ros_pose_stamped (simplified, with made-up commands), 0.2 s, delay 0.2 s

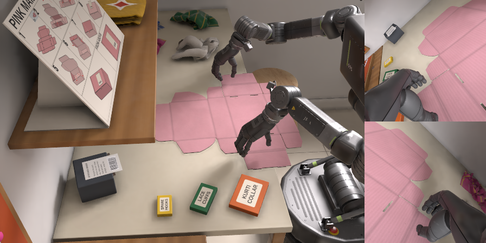R 529 -212 844, -17 0 -98, 98 3 -17, 35, tips 15 22 124, 21 72 125, 4 72 125, -12 72 122, -28 74 109. L 500 207 847, -18 0 -98, -98 -3 18, 75, tips 15 -2 125, 21 -92 125, 4 -92 126, -12 -93 122, -28 -94 108. Base. Camera 784 1086 1750, -4 -75 -66, -100 7 -2
right_pose: {position: {x: 0.5289, y: -0.2117, z: 0.8442}, orientation: {x: -0.695, y: -0.714, z: 0.063, w: 0.061}}
right_gripper: {position: 0.0348}
right_thumb: {thumb_x: 0.0149, thumb_y: 0.0221, thumb_z: 0.1245}
right_index: {index_x: 0.0208, index_y: 0.0719, index_z: 0.1252}
right_middle: {middle_x: 0.0040, middle_y: 0.0719, middle_z: 0.1250}
right_ring: {ring_x: -0.0124, ring_y: 0.0724, ring_z: 0.1217}
right_little: {little_x: -0.0276, little_y: 0.0744, little_z: 0.1093}
left_pose: {position: {x: 0.4999, y: 0.2069, z: 0.8470}, orientation: {x: 0.714, y: -0.695, z: -0.063, w: 0.063}}
left_gripper: {position: 0.0749}
left_thumb: {thumb_x: 0.0151, thumb_y: -0.0018, thumb_z: 0.1248}
left_index: {index_x: 0.0209, index_y: -0.0915, index_z: 0.1254}
left_middle: {middle_x: 0.0039, middle_y: -0.0919, middle_z: 0.1255}
left_ring: {ring_x: -0.0124, ring_y: -0.0927, ring_z: 0.1216}
left_little: {little_x: -0.0281, little_y: -0.0938, little_z: 0.1076}
base: {forward: 0.0000, left: 0.0000, turn_left: 0.000}

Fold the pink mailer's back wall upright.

right_pose: {position: {x: 0.5295, y: -0.2116, z: 0.8441}, orientation: {x: -0.694, y: -0.715, z: 0.063, w: 0.062}}
right_gripper: {position: 0.0347}
right_thumb: {thumb_x: 0.0155, thumb_y: 0.0217, thumb_z: 0.1249}
right_index: {index_x: 0.0210, index_y: 0.0717, index_z: 0.1253}
right_middle: {middle_x: 0.0041, middle_y: 0.0720, middle_z: 0.1250}
right_ring: {ring_x: -0.0125, ring_y: 0.0720, ring_z: 0.1217}
right_little: {little_x: -0.0276, little_y: 0.0743, little_z: 0.1093}
left_pose: {position: {x: 0.5002, y: 0.2070, z: 0.8466}, orientation: {x: 0.714, y: -0.695, z: -0.063, w: 0.063}}
left_gripper: {position: 0.0694}
left_thumb: {thumb_x: 0.0565, thumb_y: -0.0334, thumb_z: 0.1178}
left_index: {index_x: 0.0229, index_y: -0.1157, index_z: 0.1174}
left_middle: {middle_x: 0.0039, middle_y: -0.1124, middle_z: 0.1240}
left_ring: {ring_x: -0.0129, ring_y: -0.1022, ring_z: 0.1206}
left_little: {little_x: -0.0291, little_y: -0.0963, little_z: 0.1066}
base: {forward: 0.0000, left: 0.0000, turn_left: -0.001}
